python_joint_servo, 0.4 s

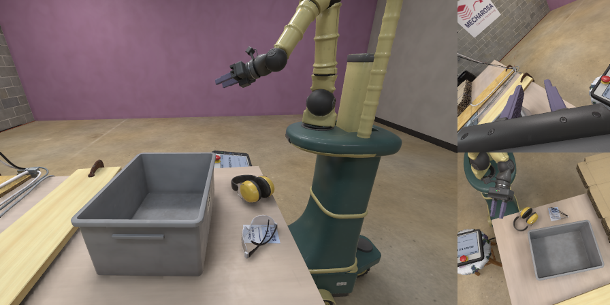R joints -51 2 -21 138 -101 52 -22, 488 48 422, 83 -43 -36, -54 -78 -33, 40. Torso joints 679. Camera 497 951 503, -3 -92 -39, -100 4 -1
arm.servo_j([-0.883, 0.038, -0.359, 2.402, -1.757, 0.916, -0.386])
arm.gripper.move(0.040)
torso.move(0.679)

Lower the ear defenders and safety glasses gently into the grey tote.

arm.servo_j([-0.761, 0.066, -0.429, 2.431, -2.192, 0.587, -0.294])
